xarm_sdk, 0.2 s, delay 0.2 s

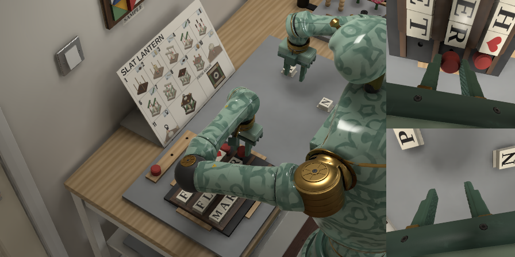R 405 -303 113, 1 -1 -100, -100 -1 -1, 44. L 398 24 74, 0 0 -100, 100 0 0, 30. Base. Camera -166 949 1457, 41 -50 -76, -81 -58 -5
right.set_servo_cartesian([404.5, -303.1, 113.3, -179.4, -0.7, -89.7])
right.set_gripper_position(340)
left.set_servo_cartesian([398.2, 24.4, 73.6, -180.0, 0.0, 90.0])
left.set_gripper_position(229)
base.move(0.0, 0.0, 0.0)

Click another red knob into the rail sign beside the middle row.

right.set_servo_cartesian([404.5, -303.2, 113.3, -179.4, -0.7, -89.7])
left.set_servo_cartesian([398.3, 24.2, 62.8, -180.1, 0.2, 89.9])
left.set_gripper_position(2)
